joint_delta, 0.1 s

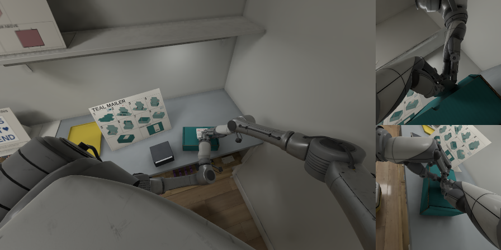R joints 66 15 -92 64 98 -36 -41, 615 78 73, 1 -9 -100, -5 99 -9, 40, tips 30 105 101, 29 155 104, 4 166 109, -19 153 110. L joints 7 10 -48 64 -91 -80 118, 567 164 104, 73 46 -50, -45 -23 -87, 0, tips 18 -45 134, 25 -58 135, 7 -58 135, -11 -46 61. Torso joints 926. Base. Head 28 52. Camera 123 36 817, 54 29 -79, 47 -88 0

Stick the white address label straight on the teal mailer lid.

R489492506479503497479499t500500500i501499500m500500500r500503496 L500500500500500500500501t495489496i499506498m499503498r500501500 B500500500 E500500
